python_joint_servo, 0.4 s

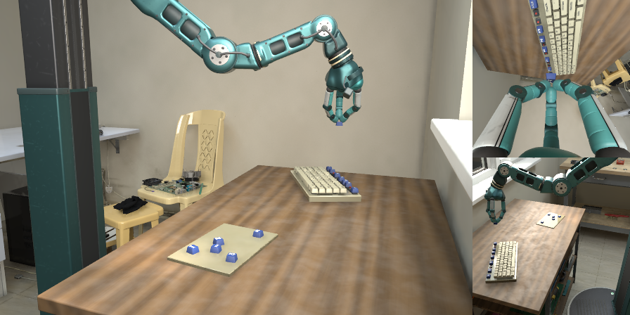R joints 3 43 69 4 -78 -143, 655 45 219, 1 45 -89, -85 47 23, 1, tips 0 -11 153, 10 6 154, -3 2 150. Torso joints 730. Base. Camera 477 -1101 319, -9 98 -19, 100 9 0
arm.servo_j([0.050, 0.748, 1.199, 0.071, -1.363, -2.493])
arm.gripper.move(0.001)
arm.move_thumb(0.000, -0.011, 0.153)
arm.move_index(0.010, 0.006, 0.154)
arm.move_middle(-0.003, 0.002, 0.150)
torso.move(0.730)
base.move(0.000, 0.000, 0.000)

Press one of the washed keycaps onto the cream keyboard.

arm.servo_j([0.037, 0.876, 0.894, 0.223, -1.205, -2.651])
arm.gripper.move(0.000)
arm.move_thumb(0.000, 0.001, 0.147)
arm.move_index(-0.004, -0.002, 0.146)
arm.move_middle(0.003, -0.002, 0.146)
